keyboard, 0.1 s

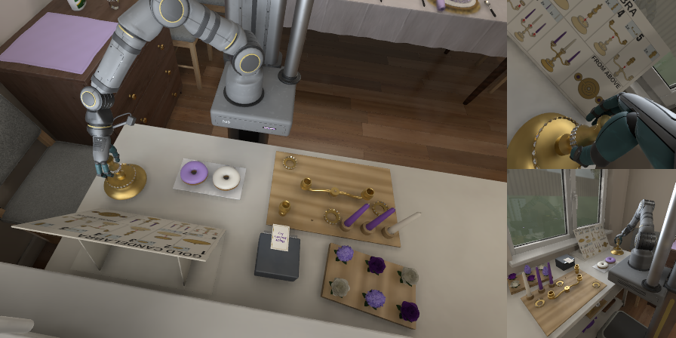R -406 710 423, -1 100 0, -15 0 -99, 42, tips 13 12 104, 18 67 106, 4 67 105. Base. Camera 1597, 4 86 52, 100 -5 0

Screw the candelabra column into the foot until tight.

> a1 r1 q11
